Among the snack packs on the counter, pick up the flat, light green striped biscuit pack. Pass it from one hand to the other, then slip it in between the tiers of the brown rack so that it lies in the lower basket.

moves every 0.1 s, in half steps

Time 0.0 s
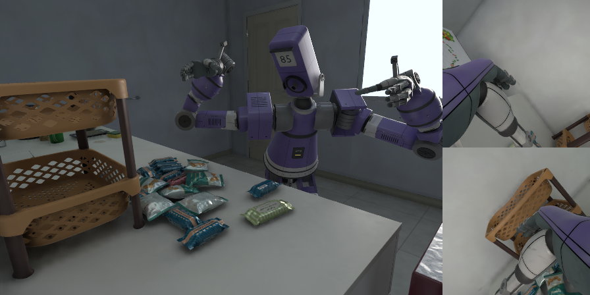C515 R483497490512516402401503489096t515488623i521606624m504606625r487607622e459548552 L605519440403516482482502598096t515512623i521394624m504394625r487393622e689572491

Lr500501500
R502502499t500505501i500495501m500495500r500495500 L490504497502498496500t500496501i500505501m500505500r500505500
R504504495501496502500 L475512494504496492500r500505500
R505506491504494505500t500504501i500495501m500495500r500495500 L454524490506494485500t500496501i500505501m500505500r500505500
R506508488503492508500t500505501m500499500 L435534485510490477500t500494500i500505500m500505500r500505500
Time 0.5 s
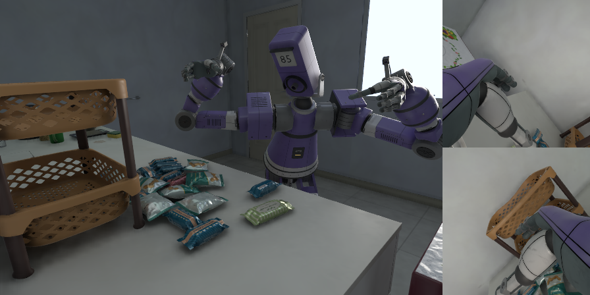C515 R484498489514518403401501486092t515493624i521600626m504601625r488601622e459549552 L598523439405525479479500598093t515507624i521400626m504399625r488399622e686571486

R509512483503490508500t500508501i500496500m500499500 L423540479512488473500t500497500i500501500m500501500
R511514481505488509500t500502500i500499500 L416542476512488470500t500494501i500502500m500501500r500503500
R514516479506488511500t500497500i500501500m500498500 L414546478513486467500t500499500m500502500
R516516478504486512500 L413548479513486467500t500495500i500503500m500502500
R516516475504484512500m500499500 L413548476512486470500t500495500i500503500
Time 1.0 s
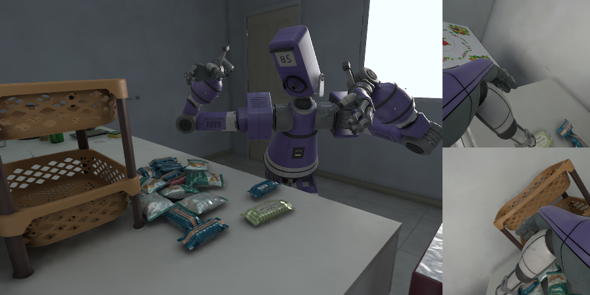C515 R488502484523524406404492474090t515494625i521599626m504599625r488600622e459552554 L576536432419553473466497594082t515500625i521405626m504403625r488403622e666561470

R516518475507484512500 L413550476512486470500t500501500i500499500m500501500
R516518475507486512500 L414552478512486470500i500499500e404462471
R514516476506486511500 L414552478512488470500i500499500
R516516478504486512500 L414554478512488470500e403454486
R516518475504486512500 L414558478512488470500e412440494
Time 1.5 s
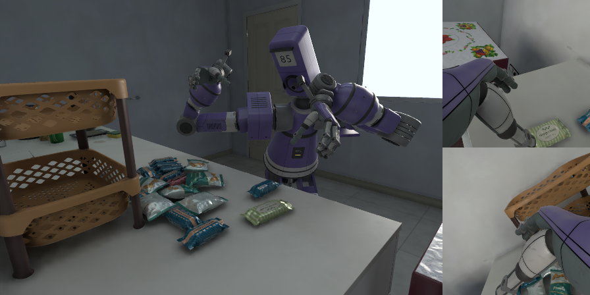C515 R493507477532532411409484461090t515494625i521599626m504599625r488600622e459554555 L553551426441576472454497589084t515502625i521404626m504403625r488403622e640551463

R516516475506486511500 L417560478514488472500e414430503
R514514479506486511500 L420562478512488473500e405446511
R512512483505488509500 L430564481510488477500e403466515
R511512484503490508500e501500502 L437568483510490480500e410472521
R510510487502492506500 L455560487506494485500e433484519
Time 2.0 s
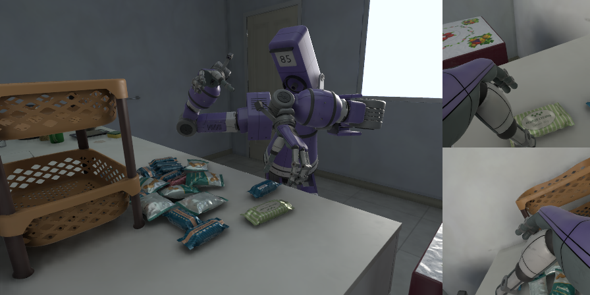C515 R496511472539539416416478451090t515494625i521599626m504599625r488600622e459555555 L535569421463590476445500583084t515502625i521404626m504403625r488403622e615538466

R507506489502494503500 L474548492504496492500e459498512
R504502495502496503500 L490530497
L497514500
R500500500
hold
hold
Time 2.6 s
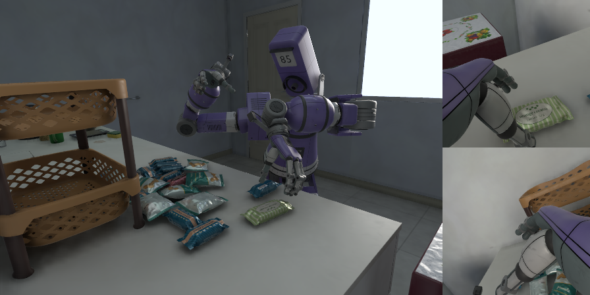C515 R497512471540541418417477449090t515494625i521599626m504599625r488600622e459555555 L533575420465591476444500583084t515502625i521404626m504403625r488403622e610538468

L498510497
L495528494
L494544492t500499500r500502500
L494556492t500495500i500503500m500502500r500505500
L495552494500498500500t500498500i500502500m500503500r500503500
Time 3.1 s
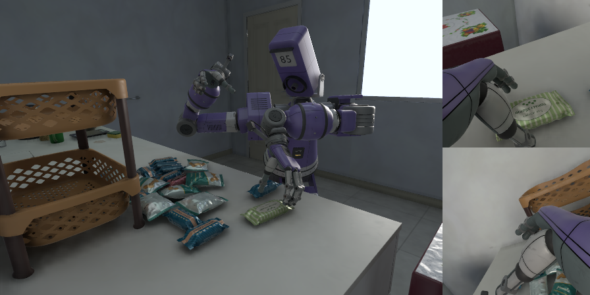C515 R497512471540541418417477449090t515494625i521599626m504599625r488600622e459555555 L532583419465590476444500583081t515501625i521405626m504404625r488405622e608543467

L498542497t500497500i500504500m500505500r500503500
L499524498t500497500i500502500m500502500r500501500
L500510500t500499500m500502500
Lt500498500i500501500
Lt500496500i500502500m500502500r500505500
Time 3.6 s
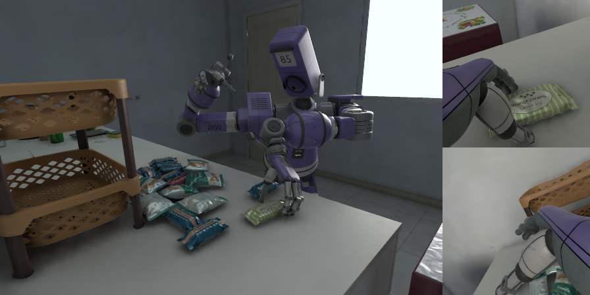C515 R497512471540541418417477449090t515494625i521599626m504599625r488600622e459555555 L532589418465591476443500582073t515497625i521408626m504408625r488408621e608547467

Lt500495500i500503500m500502500
Lt500496500i500503500m500503500r499506500
Lt500496500i500503500m500503500r499506500
Lt500496500i500503500m500503500
Lt500496500i500503500m500503500r500505501
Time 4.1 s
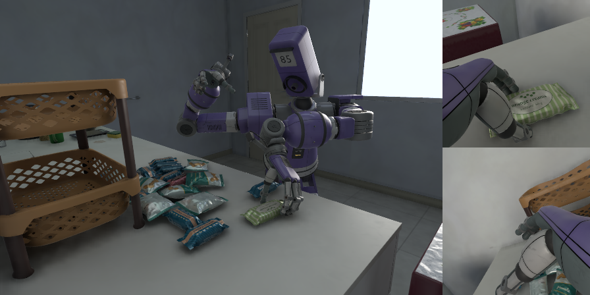C515 R497512471540541418417477449090t515494625i521599626m504599625r488600622e459555555 L532589418465591476443500582062t515490625i521413626m504412625r488414621e608547467

Lt500497500i500504500m500503500r500505501
Lt500497500i500504500m500504500r500506500
R500500500 Lt500497500i500504500m500504500r499506500
Lt500496500i500503500m500504500r499505500
Li500503500r499505500
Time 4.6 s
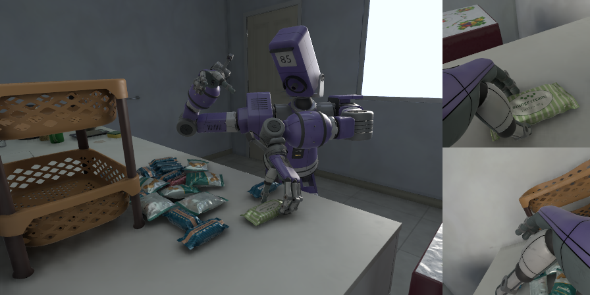C515 R497512471540541418417477449090t515494625i521599626m504599625r488600622e459555555 L532589418465591476443500582054t516487625i521418626m504418625r488418621e608547467

Lt500495500i500503500m500503500r500506500
Li500503500
Lt500495499
Lt499494499i500503500m500502500r500505500
hold
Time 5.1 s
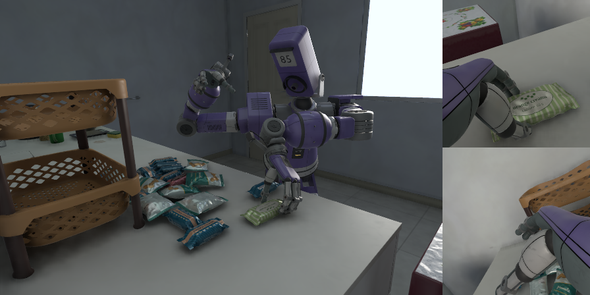C515 R497512471540541418417477449090t515494625i521599626m504599625r488600622e459555555 L532588418465591476443500582052t516487625i521420626m504420625r488420622e608547467

Li500503500m500502500
Lt499493499i500503499m500503499r499505500
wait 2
Lm500502500
R502502499t500501500i500498500m500497500r500497500 L498500501r500505500
R505506491501496504500t500503500i500497500 L498486501
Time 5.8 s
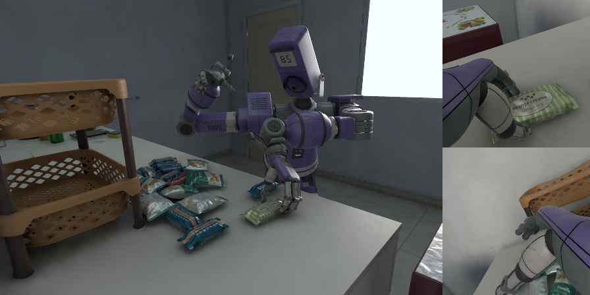C515 R497512471540541418417477449089t515494625i521598626m504599625r488600622e459555555 L532588418465591476443500582051t516487624i520420625m504421625r488421622e608547467

R511512481503490508500r500497500 L498468501500502500500e501478502
R518518471507484512500t500503500m500499500 L502442503499504498500i500503500r500501500e507462502
R525524463509478518500t500500499 L506426505496508498500e513456500
R528528458509476521500t500501500i500499500m500499500 L511416511495514496500e523452500
R531530456510474523500t500504501i500497500m500498500 L517416515492522496500
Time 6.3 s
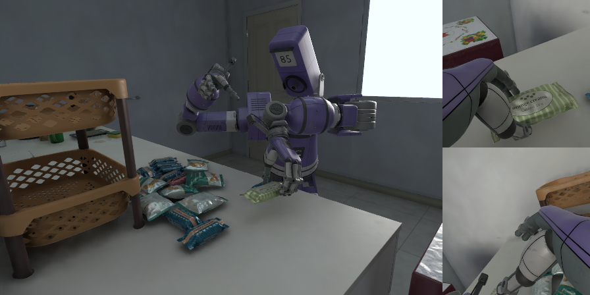C515 R503517464546551427430470435083t515498625i521596626m504596625r488597622e459553553 L533573419465591476448503586051t516487624i520421625m504421625r487421622e610538467

R533530454512474521500t500499500i500501500m500501500 L517426519491526495500
R533532454510474520500t500499499m500501500 L519444518489528493500e547460499
R532534453509474521500 L519456521487530493500e550464499
R533534454509474521500 L519466521487530493500e550474499
R535534453512474521500t500499500 L517472519489530493500
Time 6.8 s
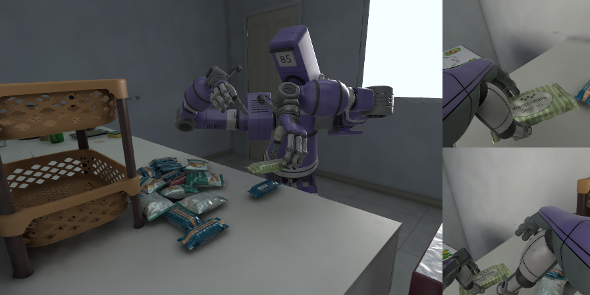C515 R512527452550567445455466418084t515498624i521597626m504596625r488597622e459547546 L538559425465590475473516595051t516487624i520421625m504421625r487421622e623528467

R535534450512474521500 L517478515489528493500
R536540449510474523500 L515482516489528493500
R538542451509474521500 L515486516489528493500
R539546452509476518500 L514490515489528493500
R539546455508480517500 L511496511491524495500
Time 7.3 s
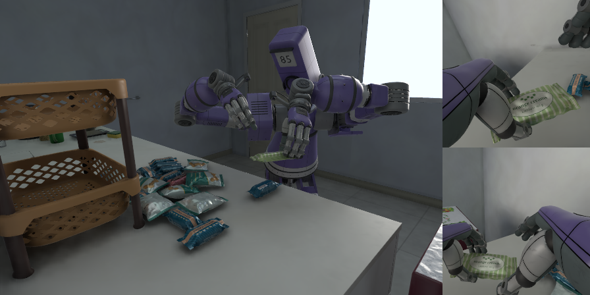C515 R520537441547580462480468408085t515497624i521597626m504596625r488597622e461540534 L541554429464590475497525597051t516487624i520421625m504421625r487421622e634527467

R531540466504486512500 L508498507494518495500
R520530480502494506500 L504500505496512498500
R508516491 L501500504e507494502
hold
R500500500500500500500
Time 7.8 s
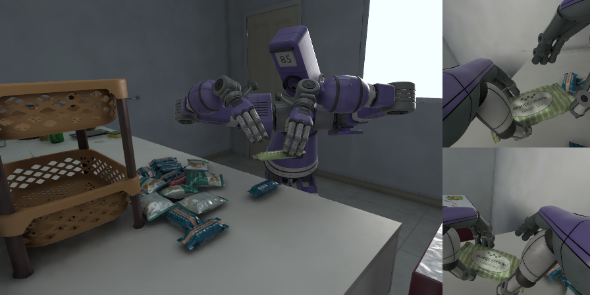C515 R526545434543584469491470405085t515497624i521597626m504596625r488597622e462537528 L543554430464590475509530595051t516487624i520421625m504421625r487421622e638527467

hold
hold
hold
hold
hold
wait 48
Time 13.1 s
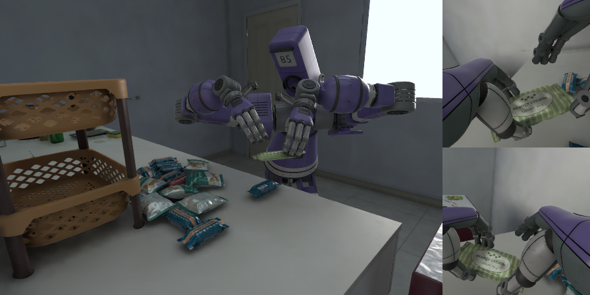C515 R526545434543585469491470405085t515497624i521597626m504596625r488597622e462537528 L543554430464590475509530595051t516487624i520421625m504421625r487421622e638527467

R506514498501498502500
R512528493501496502500t500503500i500499500m500497500r500497500
R517538489501496502500i500501500m500499500
R519542488501496502500t500506501i500498500m500498500r500495500
R519538488t500504500i500496500m500496500e502512483
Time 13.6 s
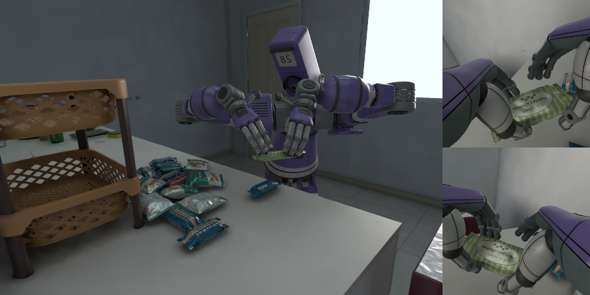C515 R529552433543585471494471405080t515501624i521597626m504595625r488593622e463538526 L543554430464590475509530595051t516487624i520421625m504421625r487421622e638527467

R514528492500498500500e503510485
R508516497i500497500
Rt500502500i500501500
Rt500506500i500498500m500498500
Rt500502500i500497500m500497500r500497500
Rt500506500i500491500m500492500r500491500
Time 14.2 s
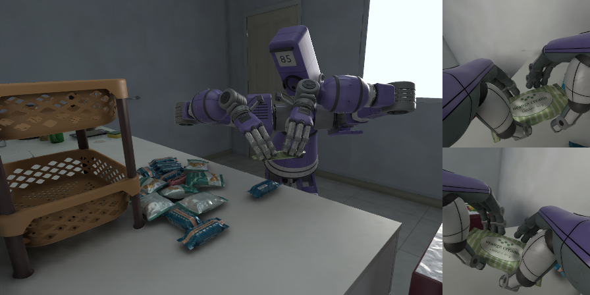C515 R531556432543585471494471404067t515507624i521590626m504588625r488589622e463539524 L543554430464590475509530595051t516487624i520421625m504421625r487421622e638527467

Rt500510500i500490500m500488500r500488500
Rt500511500i500490500m500488500r500488500
Rt500510500i500489500m500490500r500490500
Rt499503500i500495500m500495500r500495500
Rt499498500i500494500m500494500r500495500
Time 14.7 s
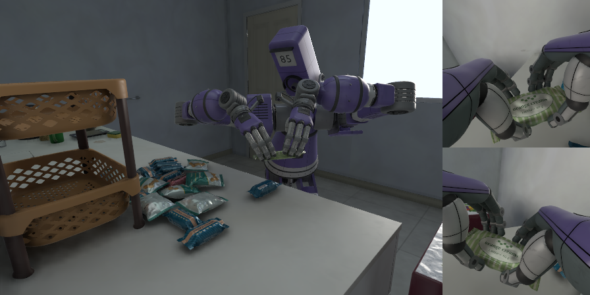C515 R531556431543585471494471405051t516512625i521579626m504577626r488577622e463539524 L543554430464590476509530595051t515488624i520422625m504421625r487421622e638527467

Rt499502499i500497499m500498499r500494500
Rt499508499i500495499m500497499
hold
Rr500497499
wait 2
Rr500498499
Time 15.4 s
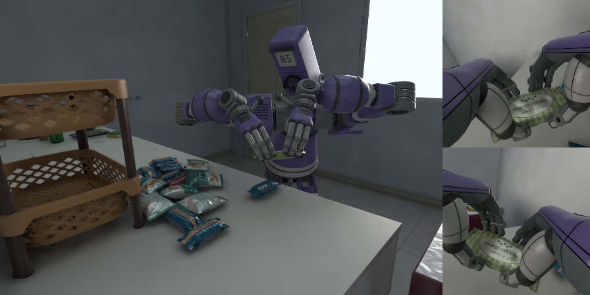C515 R531556431543585471494471405050t517512624i521578626m504576625r487576622e463539524 L543554430464590476509530595051t514488624i520422625m504421625r488421622e638527467

hold
Rr500499500
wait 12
Lt501493500i501500500m500501500r500500499
Lt501499500i500496500m500497500r500496500
Lt501504500i500492500m500493500r500492500
Lt501505500i500492500m500492500r500493500
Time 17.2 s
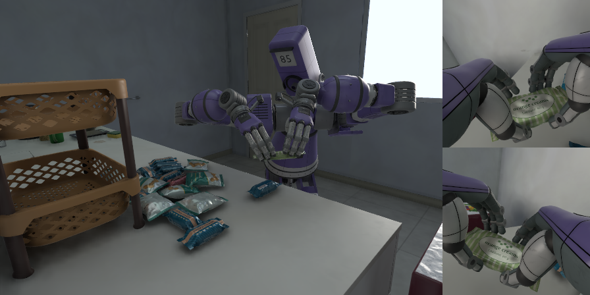C515 R531556432543585471494471405050t516512624i521578625m504577626r487577622e463539524 L543554430464590475509530595060t515491624i521416625m504416625r488415622e638527467

L500500500t501504500r500495500
Lt500503500
Lt500501500
Lr500501500
L504492502t500505500i500494500m500495500r500495500
L511480507t500510500i500489500m500489500r500489500
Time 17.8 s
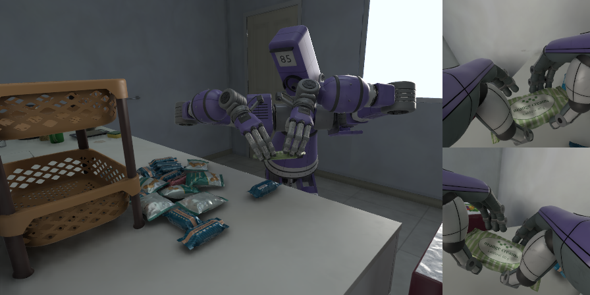C515 R531556432543585471494471404050t516512624i521577625m504576626r487576622e463539524 L543554430464590475509530595069t515495624i521412625m504411625r487411622e639526467

R488498501499502498500 L526464510t500510500i500489500m500489500r500489500
R468496504499508496500 L541454511
R442492510499514488500 L559454510
R417490514498520484500 L575460508
R402490517497524482500 L581470503e576492522
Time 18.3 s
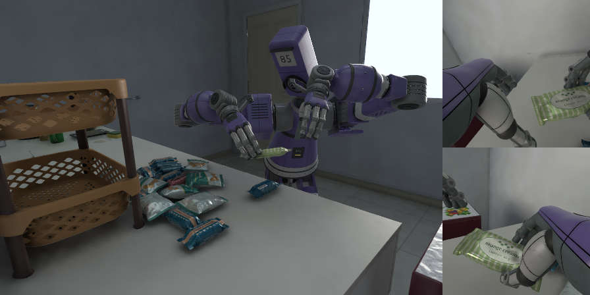C515 R520554433546582466484470406050t516512624i521577625m504576625r487576622e460543533 L556543433463590475509530595090t515505624i521401625m504400625r487400622e650523470

R394488516497526480500 L580482502
R394488516497526480500 L564492501
R394490516497526480500 L544496499
R391490516497526480500 L526498498
R391488513495526481500 L510500500
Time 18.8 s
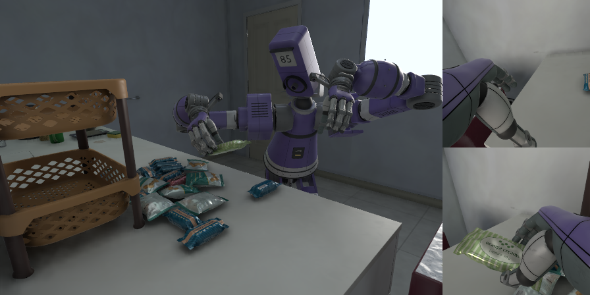C515 R492551437551571452457473414050t516512624i521577625m504576625r487576622e459552549 L571540433463590475509530595090t515506624i521401625m504400625r487400622e664524474

R391488513497526480500
R390490512497528480500
R393490509495526481500e502508522
R399492507495524481500e502504516
R417492504496520485500e501500507
